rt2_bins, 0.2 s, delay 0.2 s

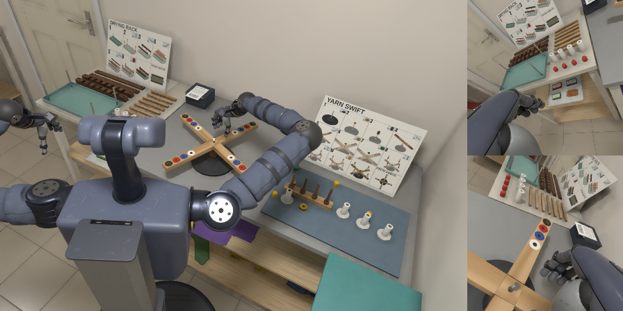R 590 -210 158, -3 6 -100, 77 64 2, 49, tips 15 14 124, 21 79 125, 4 79 125, -12 80 122, -28 82 110. L 380 372 242, 0 0 -100, -100 0 0, 96, tips 15 12 123, 21 -106 124, 4 -106 125, -13 -107 122, -28 -104 102. Base. Camera -444 -218 1009, 72 -4 -69, 1 -100 7

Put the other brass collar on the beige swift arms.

0 128 128 128 128 128 128 0 128 117 126 129 137 127 129 141 128 129 110 100 132 103 106 128 128 128 128 128 128 0 128 128 128 128 128 128 128 128 128 128 128 128 128 128 128 128 128 128
